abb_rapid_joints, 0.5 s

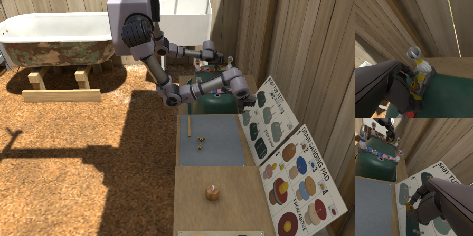R joints 18 -4 98 26 -92 -49, 526 -159 168, 0 0 -100, 57 82 0, 3, tips 15 34 124, 21 58 125, 5 45 63, -12 43 56, -28 40 51. L joints 4 22 73 -12 -53 60, 474 533 48, 4 4 -100, -61 -79 -6, 31, tips 15 -15 125, 23 -80 126, 5 -43 74, -11 -40 66, -27 -38 59. Torso joints 589. Base. Camera 235 -1462 1111, -3 80 -60, 100 1 -3
T_ROB_R: MoveAbsJ [17.6,-4.0,97.6,25.8,-91.8,-48.8], vmax, fine, tool0;
T_ROB_R: g_MoveTo 2.5;
T_ROB_R: Set_thumb [15.2,33.8,124.3];
T_ROB_R: Set_index [21.4,57.9,125.0];
T_ROB_R: Set_middle [5.0,44.7,63.1];
T_ROB_R: Set_ring [-11.8,42.9,55.9];
T_ROB_R: Set_little [-27.8,40.3,51.1];
T_ROB_L: MoveAbsJ [4.5,22.2,72.7,-12.1,-53.3,60.4], vmax, fine, tool0;
T_ROB_L: g_MoveTo 31.0;
T_ROB_L: Set_thumb [15.3,-15.4,124.7];
T_ROB_L: Set_index [23.4,-79.5,125.6];
T_ROB_L: Set_middle [5.0,-43.3,73.8];
T_ROB_L: Set_ring [-11.3,-39.8,65.7];
T_ROB_L: Set_little [-27.1,-38.0,59.2];
Set_torso [589.4];
Set_base [0.0,0.0,0.0];

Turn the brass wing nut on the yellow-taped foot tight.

T_ROB_R: MoveAbsJ [17.5,-3.9,97.6,25.9,-91.9,-48.8], vmax, fine, tool0;
T_ROB_R: g_MoveTo 0.0;
T_ROB_R: Set_thumb [18.6,46.9,120.3];
T_ROB_R: Set_index [20.5,45.4,120.1];
T_ROB_R: Set_middle [5.0,44.8,63.1];
T_ROB_R: Set_ring [-11.7,43.0,55.9];
T_ROB_R: Set_little [-27.6,40.4,51.1];
T_ROB_L: MoveAbsJ [-0.3,21.4,78.9,-13.6,-55.3,62.1], vmax, fine, tool0;
T_ROB_L: Set_thumb [15.4,-15.3,124.6];
T_ROB_L: Set_index [23.8,-77.7,125.6];
T_ROB_L: Set_middle [5.0,-43.3,73.9];
T_ROB_L: Set_ring [-11.6,-40.4,65.4];
T_ROB_L: Set_little [-27.3,-38.0,58.6];
Set_base [0.1,-0.1,0.0];
